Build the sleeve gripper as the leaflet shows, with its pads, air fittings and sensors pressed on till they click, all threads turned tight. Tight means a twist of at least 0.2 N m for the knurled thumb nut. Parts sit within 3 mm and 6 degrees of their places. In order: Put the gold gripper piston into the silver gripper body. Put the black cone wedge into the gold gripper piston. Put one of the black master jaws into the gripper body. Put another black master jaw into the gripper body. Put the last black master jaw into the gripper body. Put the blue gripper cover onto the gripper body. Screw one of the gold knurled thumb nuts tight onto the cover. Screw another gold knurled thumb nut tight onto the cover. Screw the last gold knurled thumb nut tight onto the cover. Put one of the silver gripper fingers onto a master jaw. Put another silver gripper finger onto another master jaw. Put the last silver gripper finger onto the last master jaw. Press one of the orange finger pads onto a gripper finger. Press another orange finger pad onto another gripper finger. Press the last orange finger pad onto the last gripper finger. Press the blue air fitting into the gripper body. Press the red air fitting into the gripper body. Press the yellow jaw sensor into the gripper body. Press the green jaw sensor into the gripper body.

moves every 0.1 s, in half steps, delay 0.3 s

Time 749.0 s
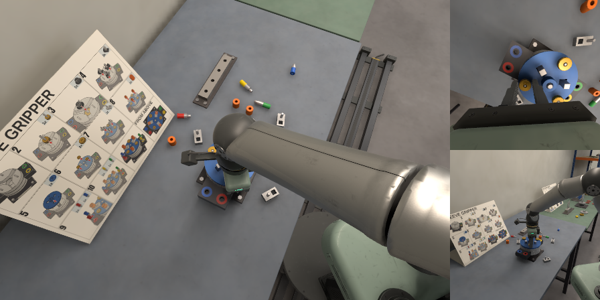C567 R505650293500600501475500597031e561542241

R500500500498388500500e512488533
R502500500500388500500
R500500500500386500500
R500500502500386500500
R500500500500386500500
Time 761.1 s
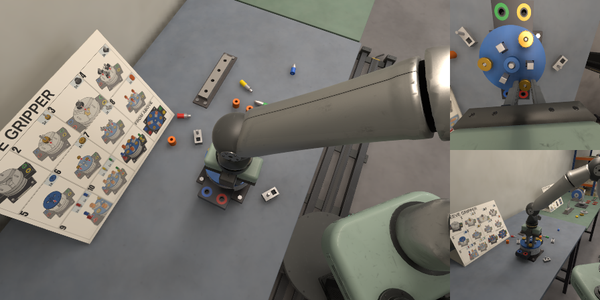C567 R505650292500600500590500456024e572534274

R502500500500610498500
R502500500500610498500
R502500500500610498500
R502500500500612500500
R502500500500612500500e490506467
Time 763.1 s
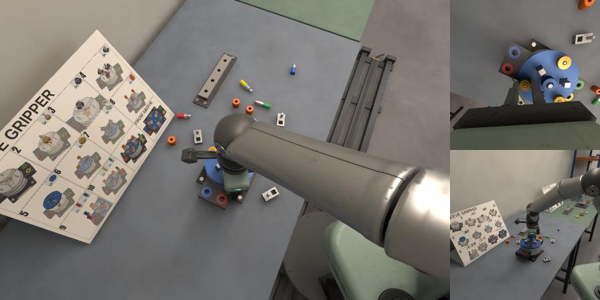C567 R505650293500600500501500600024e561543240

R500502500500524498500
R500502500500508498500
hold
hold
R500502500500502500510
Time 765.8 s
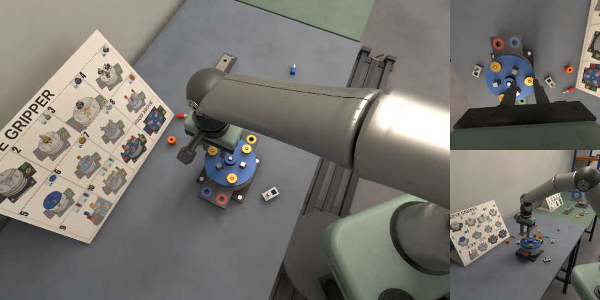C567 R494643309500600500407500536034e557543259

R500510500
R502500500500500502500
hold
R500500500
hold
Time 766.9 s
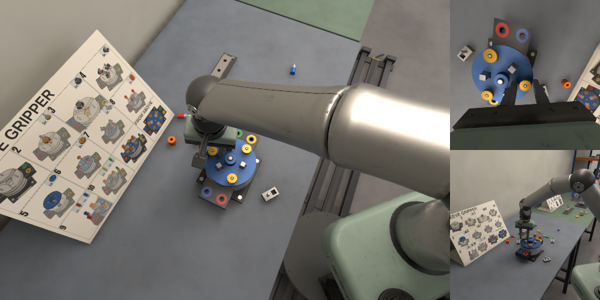C567 R493650311500600500401500512032e555545262

R500500500500558500500
R500500500500584500500
R500500500500592500500
R500500500500580500500e486514471
R500500500500556500500
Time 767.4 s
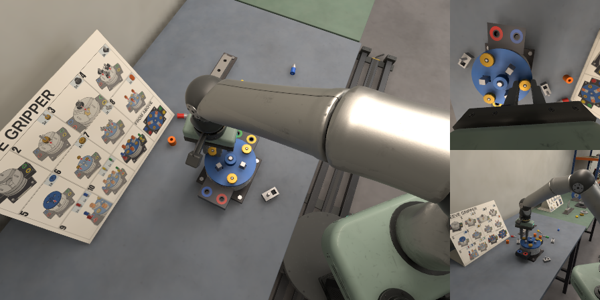C567 R493650311500600500405500532024e554546261

R500500500500534500500
R500500500
hold
hold
R500500500500502500510
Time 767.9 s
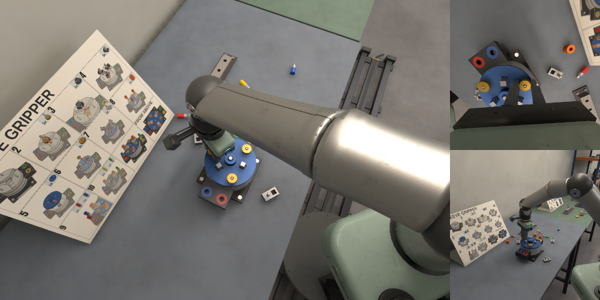C567 R493650311500600500441500581024e551549255

R500500500500502500508
hold
hold
hold
hold
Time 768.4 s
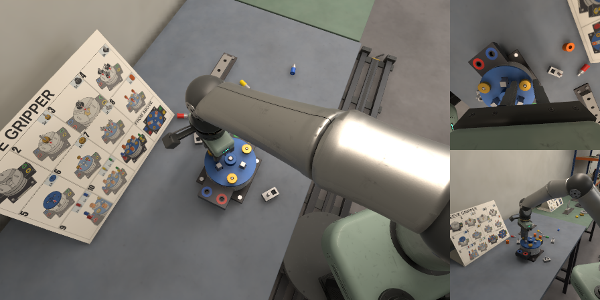C567 R493650311500600500443500582033e551549255

R500480500
R505460497
R530442484500502500503
R558438465500504500505
R586458450500506500500
R599490442500508498500
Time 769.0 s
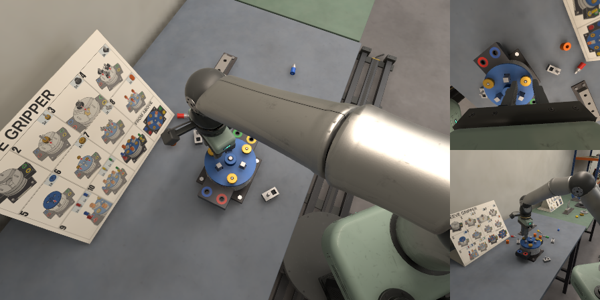C567 R494644310500600500443500582032e553547255

R602520441500508498500
R599542442500506498500
R586564450500506498500
R567580462500506500500e502502488
R539574477500504500500
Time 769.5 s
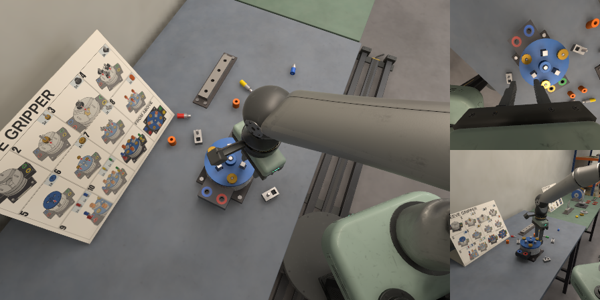C567 R518640295499600500449500586037e576531249

R518554489500504498500
R507528497
hold
R500500500
hold
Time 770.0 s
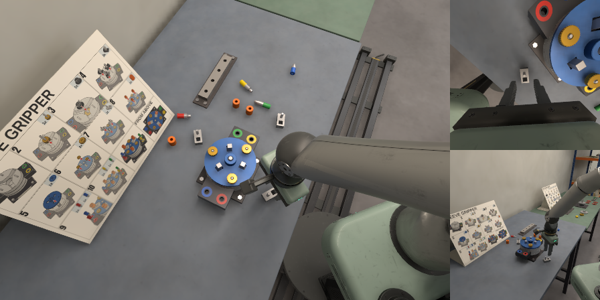C567 R531657288500600501452500588037e577531246

hold
hold
R500530500
R500556500
R500562502
R502550500
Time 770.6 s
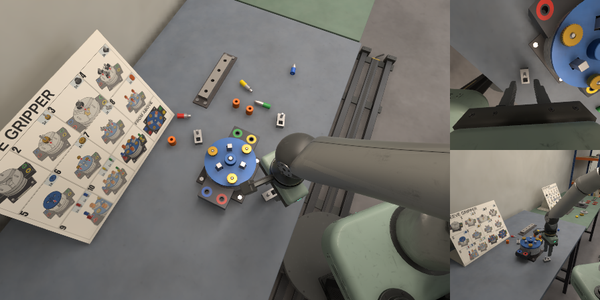C567 R531658288500600500452500588037e576532246

R500528500
R500508500
hold
R500500500500500502464
hold
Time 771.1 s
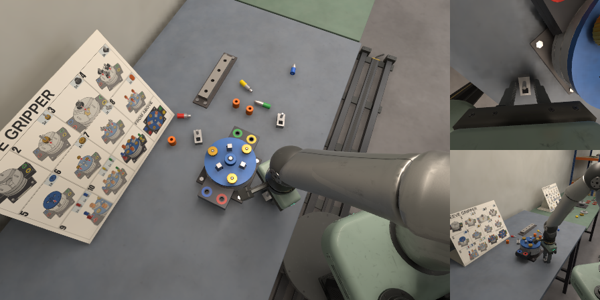C567 R531671288501600500452500588037e565538248

hold
hold
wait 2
R498476500
R496450501500498500500
R489422504500496498500
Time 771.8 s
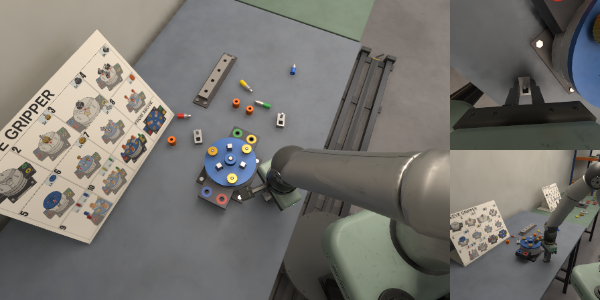C567 R531671288500600500452500588021e565537249

R474402507500496498500
R454400513500496500500
R433410521500494500500
R411428527500494498500
R400450531500494500500e440532494
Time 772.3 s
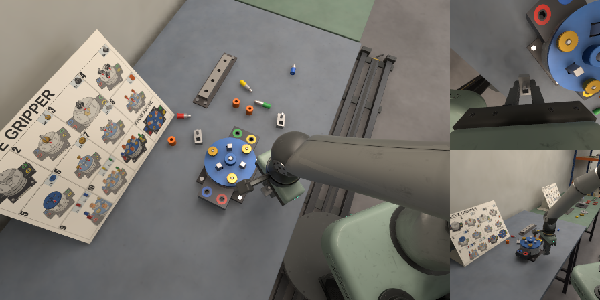C567 R528654289500600500450500587021e576531247

R394478532500494500500
R398504531500494500500
R433526521
R469536510
R491524502
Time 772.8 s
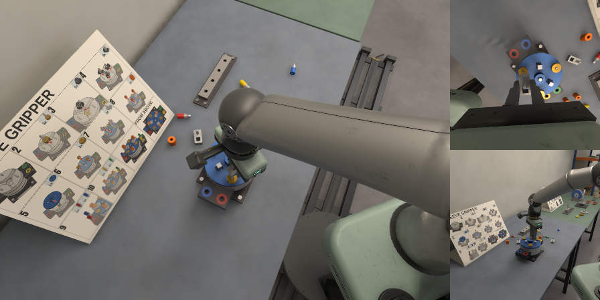C567 R504637296501600500446500584021e567537247

hold
hold
hold
R500506500
R500510500
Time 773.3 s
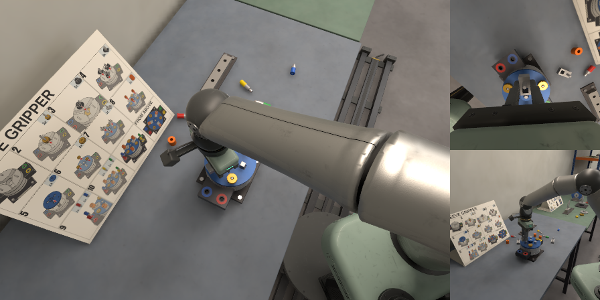C567 R495643299500600500444500583021e558543248

R500510500
R500510500
R500514500
R500518500
R500520500
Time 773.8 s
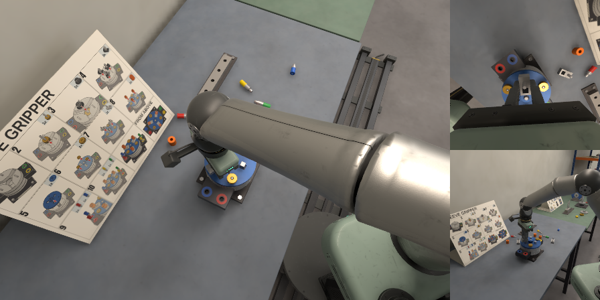C567 R495645299500600500444500583021e557544249

R500518500
R500510500
hold
hold
R500502500500500500510
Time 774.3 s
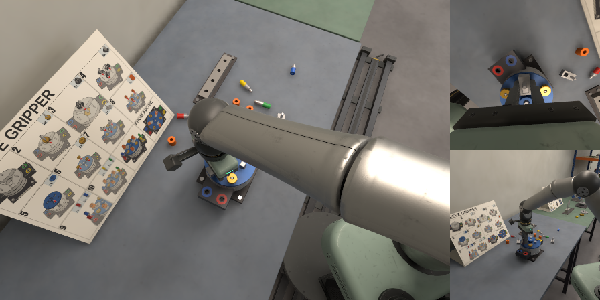C567 R495650299500600500444500583021e555546249

R500502500500500500507
hold
hold
hold
hold
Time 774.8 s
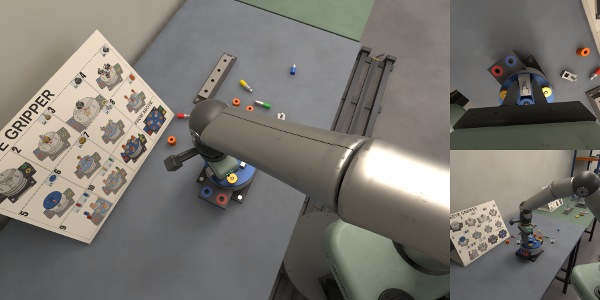C567 R495650299500600500444500583028e555546249

R500466500
R497434505500494500505
R482428537500466500500
R464444576500436500505
R453484603500418500500e460532576
R452528607500410500500e444554585
R457570593500410500500e444562585
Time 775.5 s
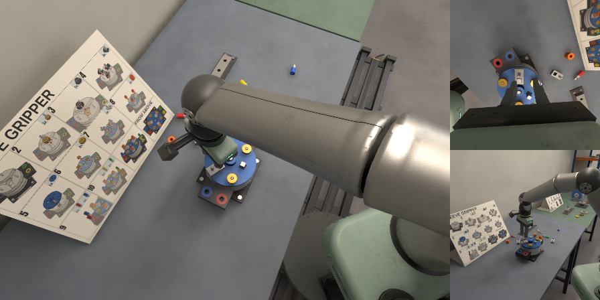C567 R492637305500600501430499571038e558543252

R467590575500416500500
R479584545500438500500
R490566518500462500500
R497536504500480502500
R500512500
